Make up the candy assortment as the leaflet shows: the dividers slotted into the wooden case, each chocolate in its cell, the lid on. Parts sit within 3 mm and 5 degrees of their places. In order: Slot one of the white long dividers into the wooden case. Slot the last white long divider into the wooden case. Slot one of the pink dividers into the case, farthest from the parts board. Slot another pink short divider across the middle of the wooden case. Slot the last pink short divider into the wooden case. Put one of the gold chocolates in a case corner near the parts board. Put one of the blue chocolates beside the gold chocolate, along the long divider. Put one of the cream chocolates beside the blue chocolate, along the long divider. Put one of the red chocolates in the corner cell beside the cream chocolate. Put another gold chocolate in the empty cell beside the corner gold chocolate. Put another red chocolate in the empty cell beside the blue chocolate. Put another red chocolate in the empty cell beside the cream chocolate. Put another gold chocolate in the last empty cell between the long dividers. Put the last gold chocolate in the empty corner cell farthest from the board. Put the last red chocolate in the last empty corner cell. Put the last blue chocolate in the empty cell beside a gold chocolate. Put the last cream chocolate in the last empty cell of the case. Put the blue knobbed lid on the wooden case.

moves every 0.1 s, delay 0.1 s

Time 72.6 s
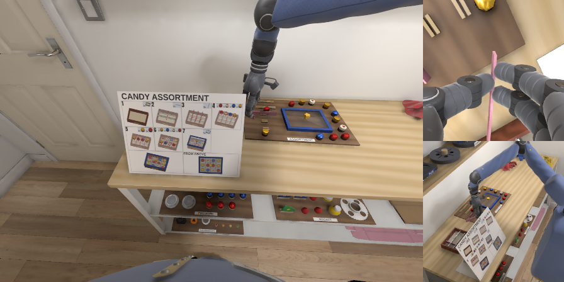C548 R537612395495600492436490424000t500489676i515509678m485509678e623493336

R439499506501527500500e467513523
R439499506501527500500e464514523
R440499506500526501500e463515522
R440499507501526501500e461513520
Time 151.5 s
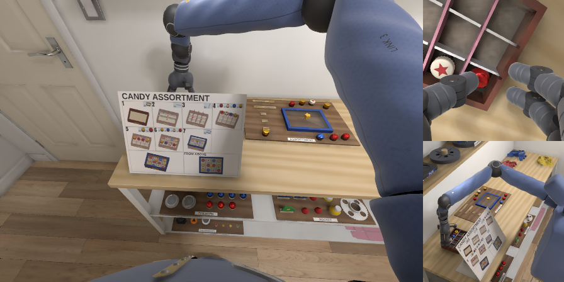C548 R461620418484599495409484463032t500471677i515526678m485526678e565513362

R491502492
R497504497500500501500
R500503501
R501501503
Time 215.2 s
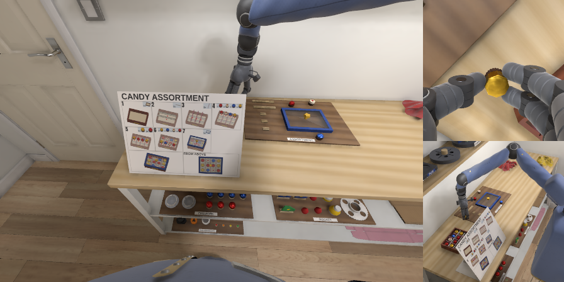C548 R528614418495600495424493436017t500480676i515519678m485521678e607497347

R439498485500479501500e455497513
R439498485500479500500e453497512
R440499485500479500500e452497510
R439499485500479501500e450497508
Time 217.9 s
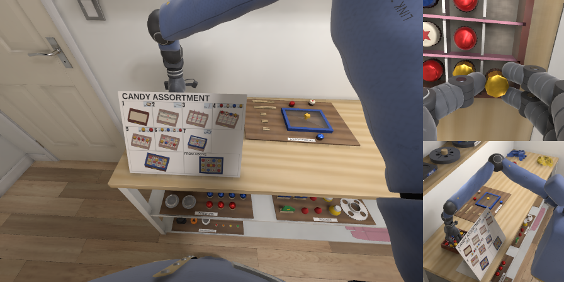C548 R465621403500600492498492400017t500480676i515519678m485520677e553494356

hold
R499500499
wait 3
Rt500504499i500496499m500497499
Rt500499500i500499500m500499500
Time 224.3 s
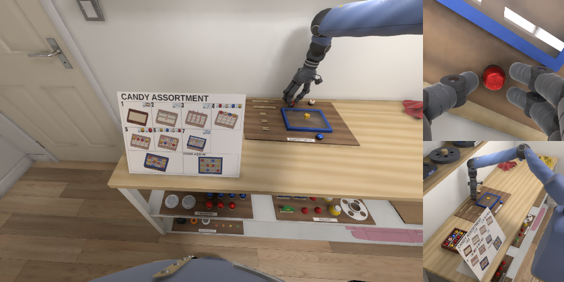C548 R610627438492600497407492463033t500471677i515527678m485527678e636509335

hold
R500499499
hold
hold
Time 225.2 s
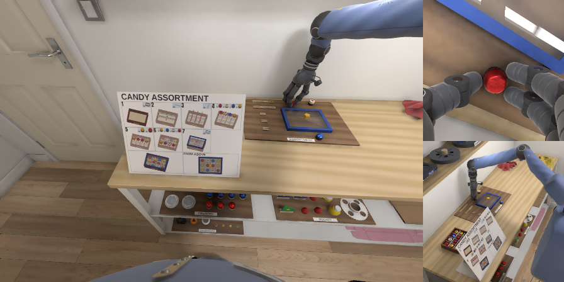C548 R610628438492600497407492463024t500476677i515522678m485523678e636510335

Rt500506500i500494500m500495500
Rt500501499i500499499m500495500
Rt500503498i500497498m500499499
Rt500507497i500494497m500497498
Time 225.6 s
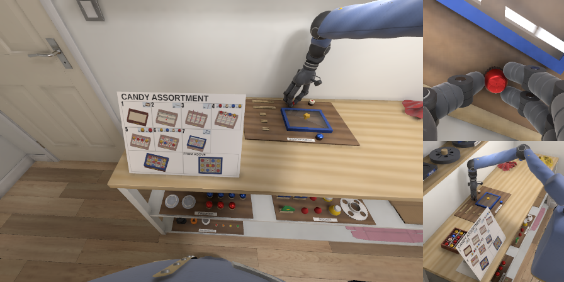C548 R610628438492600497407492463019t500478677i515520679m485520679e636510335

Rt500510497i500493498m500496498
Rt500508498i500494499m500496499
R499493499
R499485499i500493498
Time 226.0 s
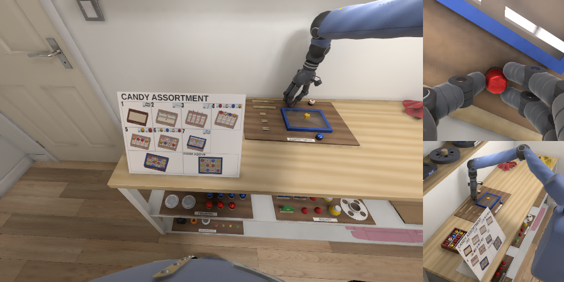C548 R610628438492600497407492463018t500480677i515520678m485520678e636510335

R495475498500498500500
R488468496500494500500m500495498
R475470492500490499500t500507497e488480499
R458479486500487499500t500508497e486482502
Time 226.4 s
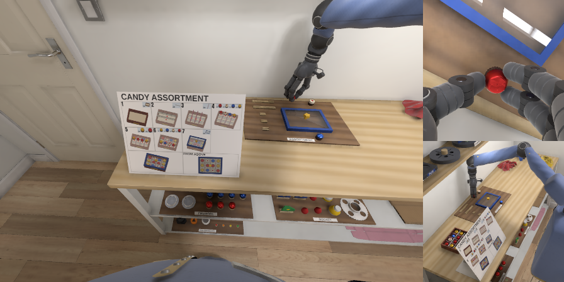C548 R606618437492600497410492457017t500480677i515520678m485519678e635505334

R446489482499485500500e485488505
R443495481499484500500e485492506
R443499481500484500500t500509497i500492497m500495498e484495508
R442498481500484501500m500494498e482495509
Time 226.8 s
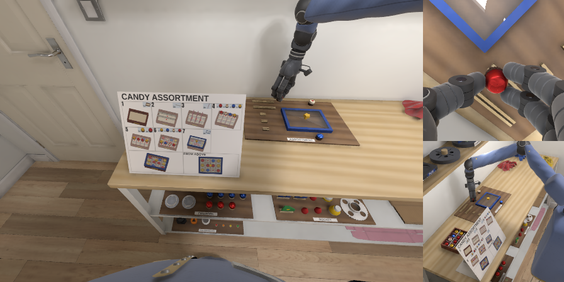C548 R584614430494600496422493438017t500480677i515520678m485519678e630497334

R443498481499484501500e480495510
R443498481499484500500e477495511
R443499481500484500500e477496511
R442499481500484501500e475496512
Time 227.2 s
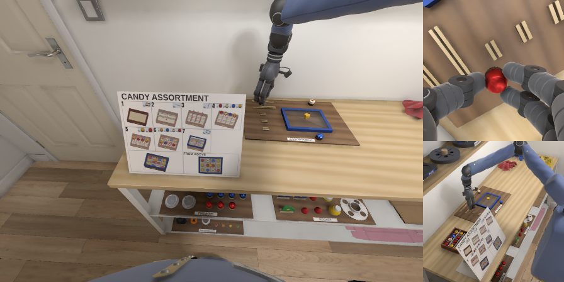C548 R559614422496600494439493421017t500480677i515520678m485519677e621493338

R443499481500484501500e473496512
R443498481500484501500e470496512
R444499480499484500500
R444498481499484500500
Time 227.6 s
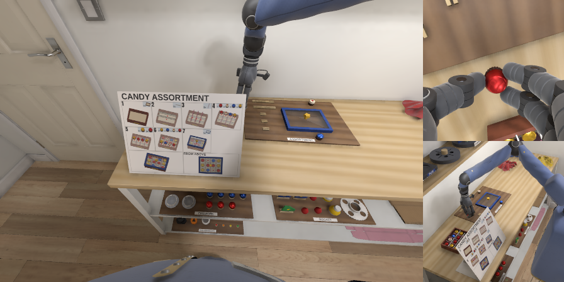C548 R535614414497600493460493408017t500480677i515520678m485519677e609490342

R443498481500484501500
R443499481500485501500e464497511
R447500482500486501500e464498510
R455501485500487500500e468500508
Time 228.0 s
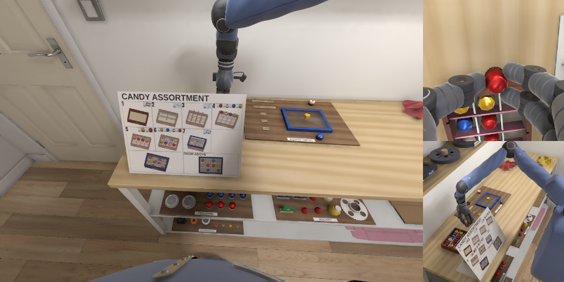C548 R510614406499600493483493402017t500480677i515520678m485519677e594488347

R467504489500490500500e476503507
R478508492500493501500e484506507
R487509495500495501500
R495507498
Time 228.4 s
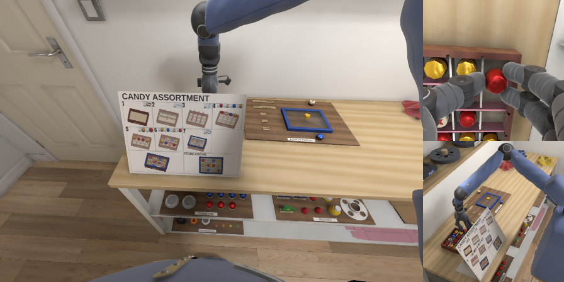C548 R498617402500600492497492400017t500480677i515520678m485519677e582488350

R498504499500499500500
hold
hold
hold
R499501499
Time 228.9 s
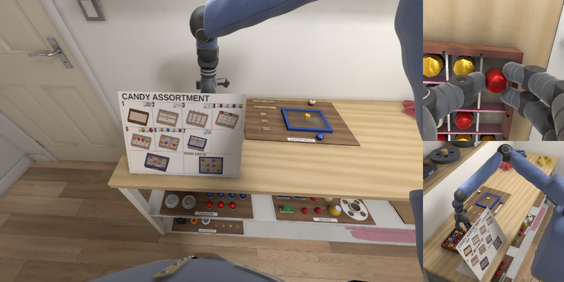C548 R497619401500600492499492400017t500480677i515520678m485519677e581489351

R498504499
R498505499
R499505500
R499503499
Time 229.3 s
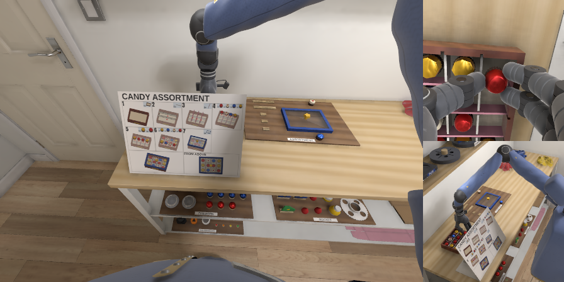C548 R497621401500600492499492400017t500480677i515520678m485519677e581490351

R499501499
hold
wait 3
R499500499
hold
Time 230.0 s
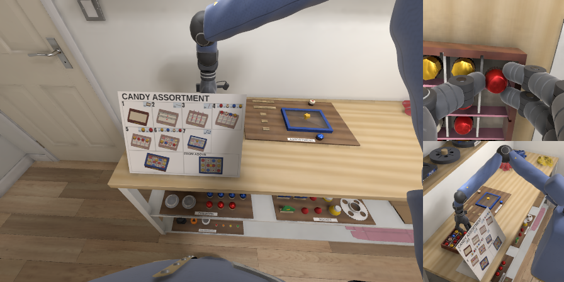C548 R497622402500600492499492400017t500480677i515520678m485519677e581491352

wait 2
Rt500505498i500496499m500497499
Rt500499500i500499500m500499500
Rt500498500i500501500m500502500
Rt500498500i500503500m500503500
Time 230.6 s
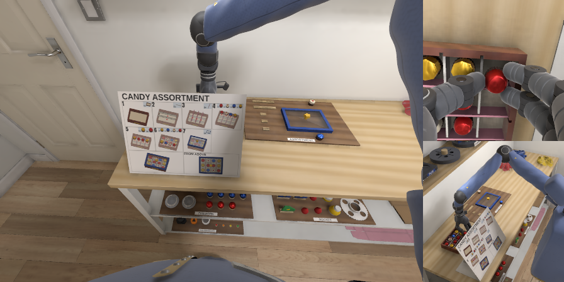C548 R497622401500600492499492400018t500479677i515520678m485519677e581491352

hold
hold
Rt500499500m500499500
Rm500500501
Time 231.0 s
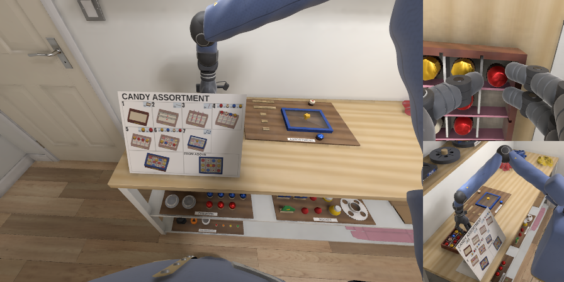C548 R497622401500600492499492400023t500477677i515523678m485522678e581491352

Ri500499500
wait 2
R499498499t500495500i500505500m500505500
R498497497499500500500
R494496490496500500500
R489495482493500500500
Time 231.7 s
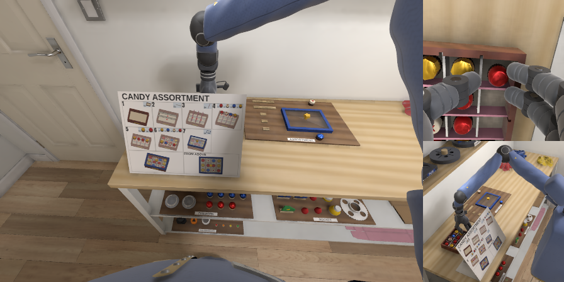C548 R497622401500600492499492400030t500473677i515525678m485525678e581491352

R486495478491500500500
R487496480491500501500
R492501487494500500500
R497504495
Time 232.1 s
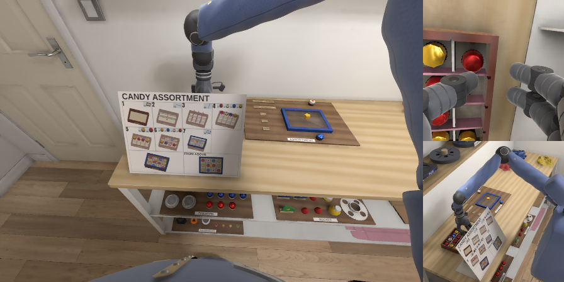C548 R492620393499598480499480402033t500471677i515527678m485527679e578493353

R501503499
R503501500
R504500501
R503499500
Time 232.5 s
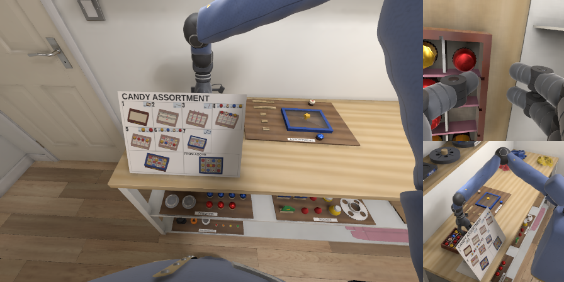C548 R492622392500598478499478402033t500471677i515527678m485527679e578494354

hold
R499498500
R498494499
R497490499e498494497
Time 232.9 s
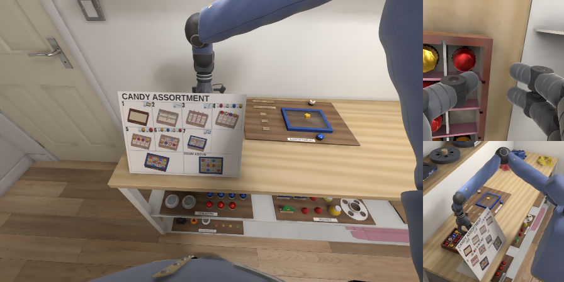C548 R493622392499598478499478402033t500471677i515527678m485527679e578494354

R497491499
R498496499500500500500
hold
hold
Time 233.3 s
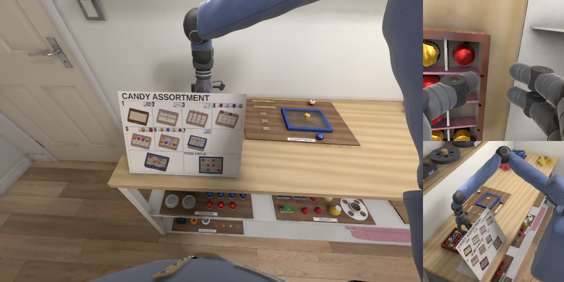C548 R492619392499598478499478402033t500471677i515527678m485527679e578491353

R505493500500503500500
R513487501501507500500
R526488503501511500500
R538494504501515500500
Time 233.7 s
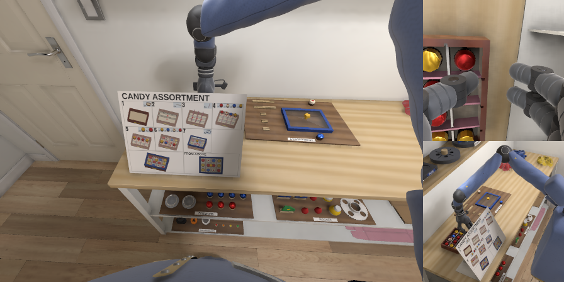C548 R495616392498598479494479402033t500471677i515527678m485527679e582490351

R550498506501518500500e550506489
R557499505501520499500e556505484
R559498503502522499500e557507481
R560499501502522499500e557509478
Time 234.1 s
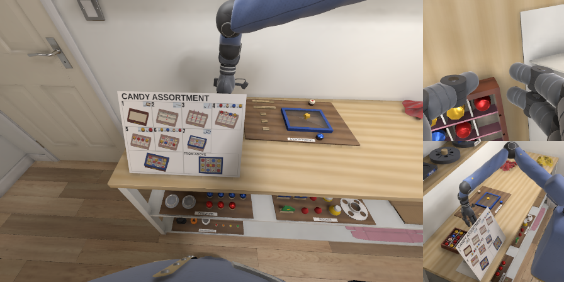C548 R515615395493598482469480407033t500471677i515527678m485527679e603492346

R560499499501522498500e555509476
R561499498501522498500e552509474
R560498496501521498500e550508471
R560498494501521498500e548509469
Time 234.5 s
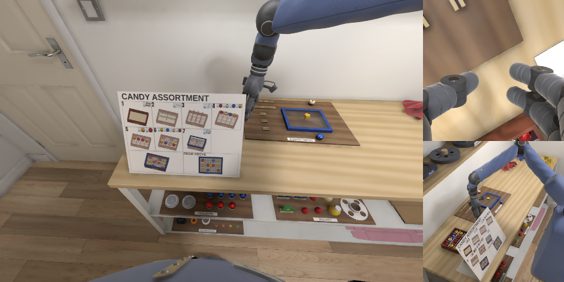C548 R542616395489599487439483422033t500471677i515527678m485527679e628495334

R559498492501522498500e546509467
R559499490501522498500e544510465
R559499488501522498500e542510463
R559499487501522497500e539510463
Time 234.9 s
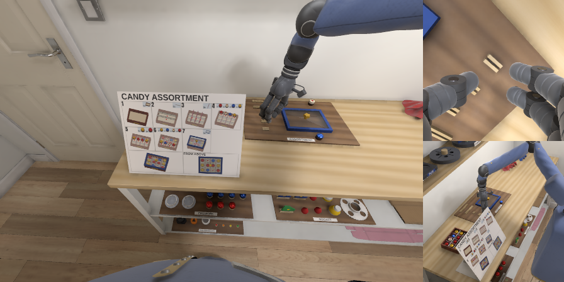C548 R569615392487599493417485447033t500471677i515527678m485527679e649499319

R558499484500521497500e536510462
R558499482500521497500e535512460
R557498481500522497500e533513459
R555498480500522497500e530513460
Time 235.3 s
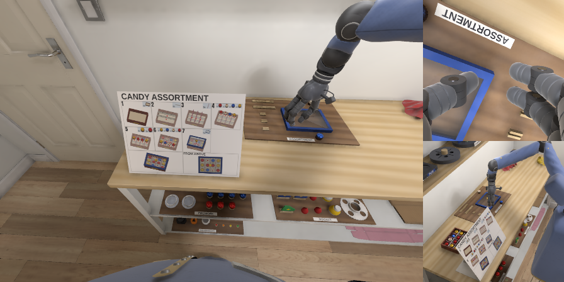C548 R595616386488599498404488476033t500471677i515527678m485527679e666503301

R547501481500518498500e525513465
R538503484500515498500
R526507488499512498500
R516510493499508498500
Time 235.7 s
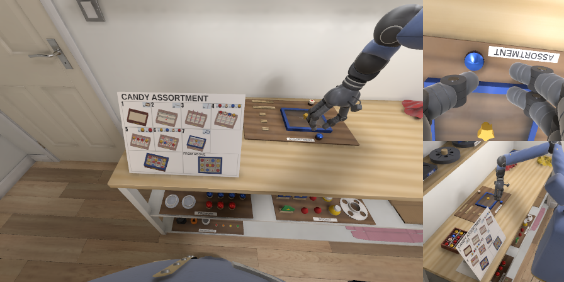C548 R616617378490599501401490505033t500471677i515527678m485527679e677509285

R507509496500505498500
R501506498500503499500
R499502499
hold
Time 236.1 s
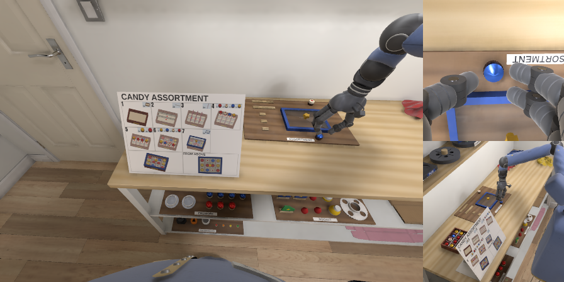C548 R621621376492600501401491514033t500471677i515527678m485527679e679512282

hold
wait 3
R499497500
hold
hold
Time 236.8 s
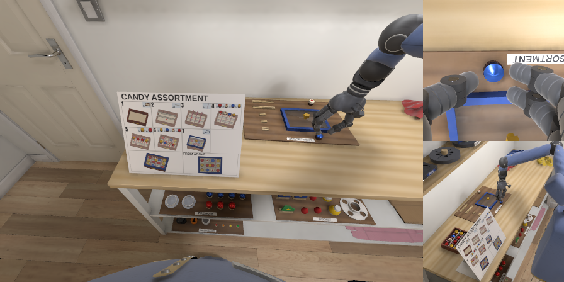C548 R621621376492600501401492514033t500471677i515527678m485527679e679512283

hold
R499504499
R498510499
R498513499
R499512499e501505501
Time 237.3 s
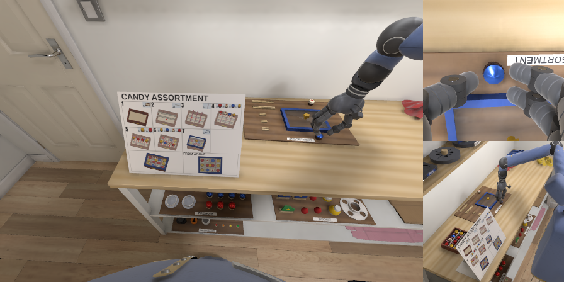C548 R621623376492600501401492514033t500471677i515527678m485527679e679513283

R500510499
R499506499
R499503499
R499500499
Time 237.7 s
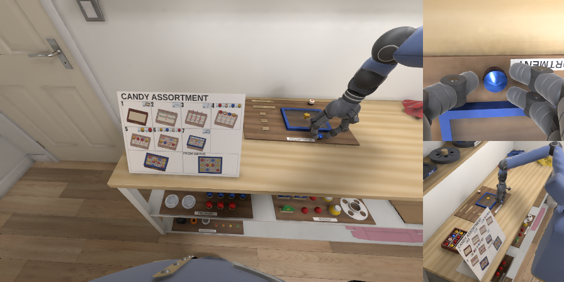C548 R621628376492600501401492514033t500471677i515527678m485527679e679514284

R499499499
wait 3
Rt500506500i500494500m500494500
hold
Rt500506500i500494500m500494500
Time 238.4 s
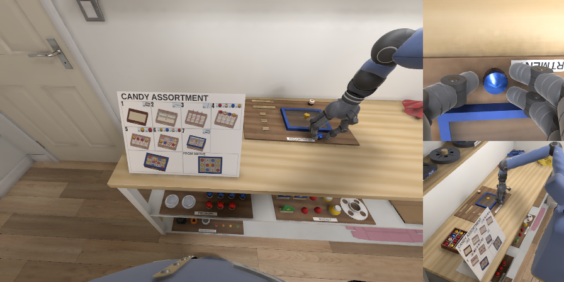C548 R621629376492600501401492514031t500473677i515526678m485526679e679515284

Rt500506500i500494500m500494500
Rt500506500i500494500m500494500
Rt500502499i500498499m500498499
Rt500505498i500497498m500496498
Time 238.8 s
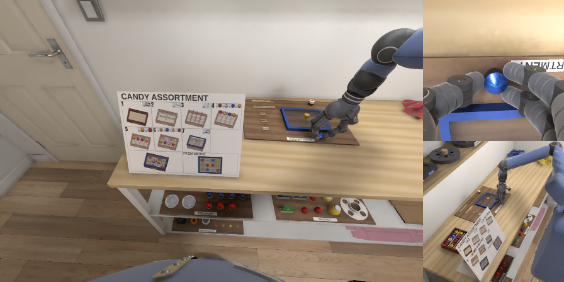C548 R621629376492600501401492514019t500478678i515520679m485520679e679515284

Rt500508496i500494497m500494497
Rt500510496i500493497m500492497
hold
R499493500
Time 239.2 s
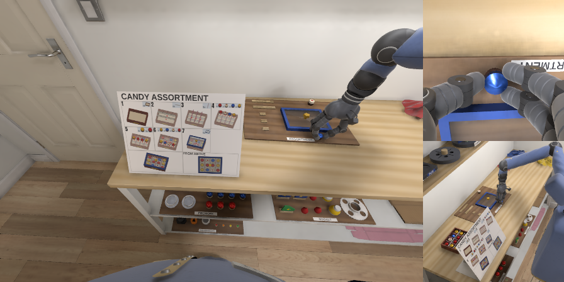C548 R621629376492600501401492514018t500479677i515519678m485520678e679515284

R499485500
R495475500
R488468502e496487501
R475470507e489483512
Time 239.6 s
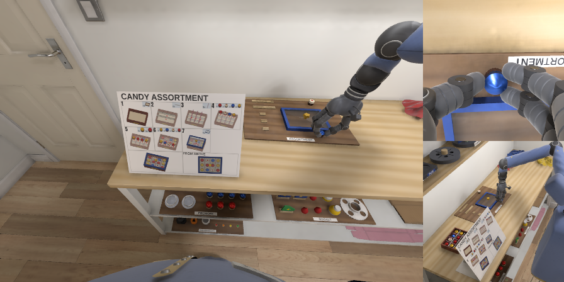C548 R620623376492600502401491514017t500479677i515519678m485520678e679513283

R457479512e481484527
R444489515500501500500e476487536
R440495515e474490538
R442498514e473494538
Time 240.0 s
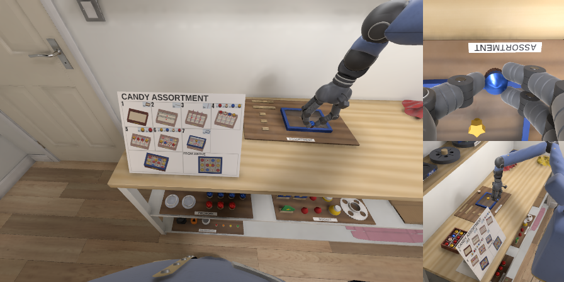C548 R604614382492600502401492515017t500479677i515519678m485520678e671505293

R441499513e471495538
R440499512e469494537
R440498512e467496537
R440498512500501501500e466498536
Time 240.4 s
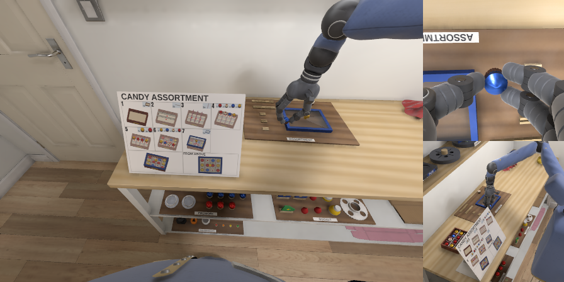C548 R578614388492600502401492515017t500479677i515519678m485520678e658501310

R441499511e465499535
R440499509e463499534
R440499509e462500532
R440498509501501500500e461500530
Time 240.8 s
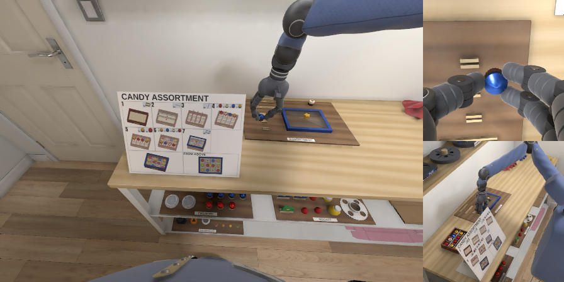C548 R552614393492600501402492516017t500479677i515519678m485520678e641499327

R441498507e459501529
R440498506e457502528
R439498506e456502526
R439499506e455502524
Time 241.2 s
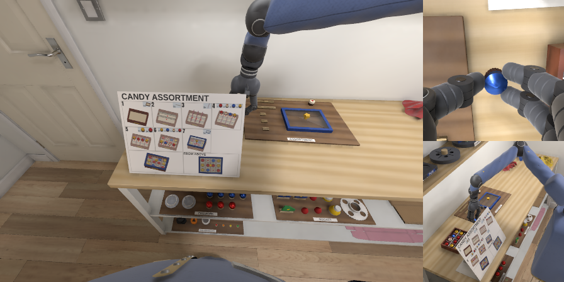C548 R527614397492600502402492517017t500479677i515519678m485520678e622498340

R439499505500501501500e453504523
R440499504e454506521
R440498503e452505519
R444499502e454505516
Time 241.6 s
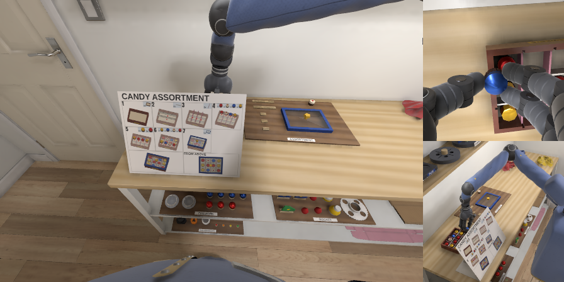C548 R501614399492600501402492518017t500479677i515519678m485520678e600498350

R453501501e461506512
R464505500e470508510
R477508500
R487509500
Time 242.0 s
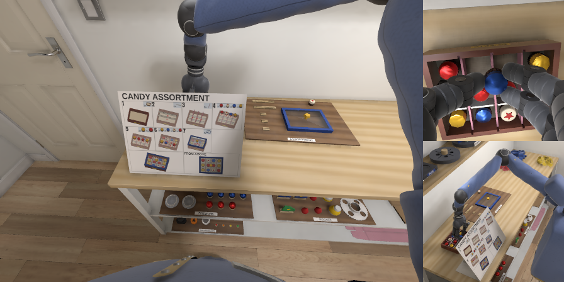C548 R480615400492600501402492518017t500479677i515519678m485520678e583500355

R494507500
R497504499
hold
hold
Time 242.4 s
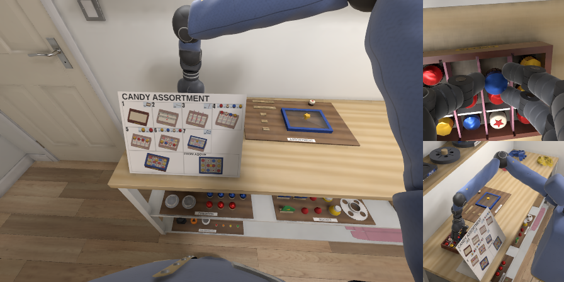C548 R477619401492600501402492518017t500479677i515519678m485520678e580502357

hold
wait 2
R500500499
hold
hold
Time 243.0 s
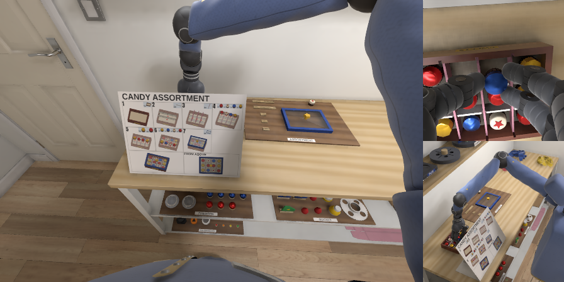C548 R477619400491600502402491518017t500479677i515519678m485520678e580503357

hold
R499502499500501500500
R499505498
R499507498
R499506499
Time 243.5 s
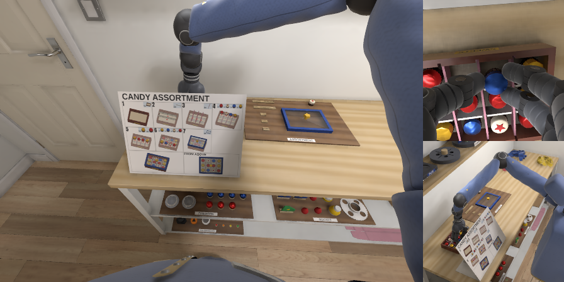C548 R477621400491600501402491519017t500479677i515519678m485520678e580504357

R499504499
R499501499
R499500499
Rt500510497i500495499
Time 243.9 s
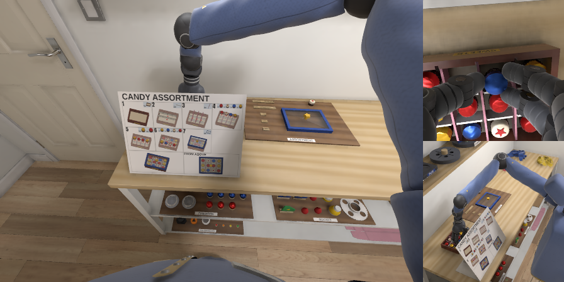C548 R477623400491600502402491519017t500479677i515519678m485520678e580505358

hold
hold
Rt500504498i500497499m500496499
Rt500499500i500499500m500499500
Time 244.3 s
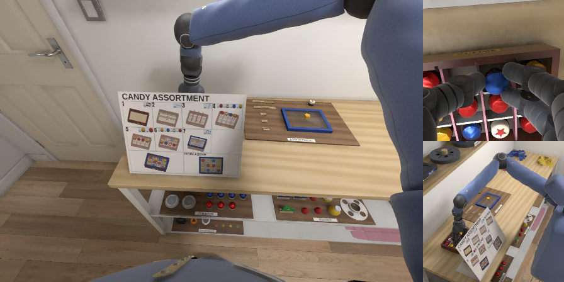C548 R477623400491600502402491519017t500480677i515520678m485520678e580505358

Rt500498500i500501500m500501500
Rt500498500i500502500m500502500
hold
hold
